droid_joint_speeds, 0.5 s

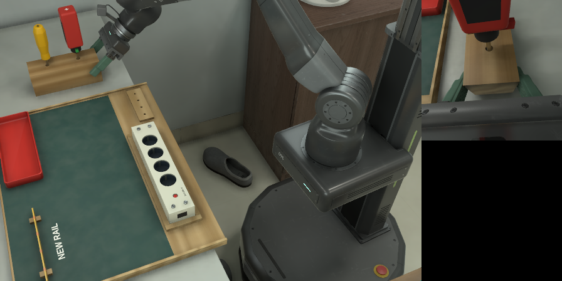R joints 52 49 64 55 43 -81, 564 -499 42, 76 -6 -64, -8 -100 0, 70. Torso joints 302. Camera 789 701 910, -32 -63 -71, -89 45 0

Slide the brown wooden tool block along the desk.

[0.03, -0.16, 0.31, 0.14, -0.05, -0.21, 0.45, 0.000]
